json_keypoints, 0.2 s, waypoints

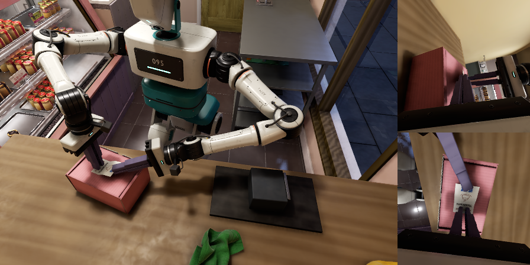R 518 -38 114, 4 -1 -100, 100 1 4, 8. L 513 39 125, 54 -81 -21, 0 -24 97, 0. Base. Camera 811 452 767, -63 -27 -73, -40 91 1
{"right": {"points": [512.9, -37.1, 234.4, 503.8, -38.0, 113.9, 532.1, -37.8, 115.1]}, "left": {"points": [447.8, 136.3, 149.8, 513.0, 36.2, 134.8, 513.0, 41.1, 115.3]}, "base": [0.0, 0.0, 0.000]}

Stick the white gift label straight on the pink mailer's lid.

{"right": {"points": [513.1, -37.8, 230.3, 503.5, -38.5, 109.8, 532.6, -38.3, 111.0]}, "left": {"points": [448.0, 136.7, 149.1, 513.3, 35.2, 139.8, 513.1, 43.0, 108.7]}, "base": [0.1, 0.0, 0.000]}
